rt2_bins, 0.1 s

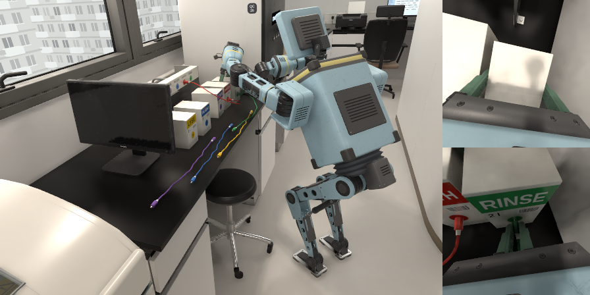R 630 152 908, 60 32 -73, 62 -77 17, 13. L 717 221 975, 22 21 -95, 63 -78 -3, 100. Base. Camera -982 1164 1504, 79 -41 -45, -49 -87 -6

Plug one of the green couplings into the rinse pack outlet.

0 129 129 128 129 128 129 255 128 128 128 128 128 128 47 128 128 128
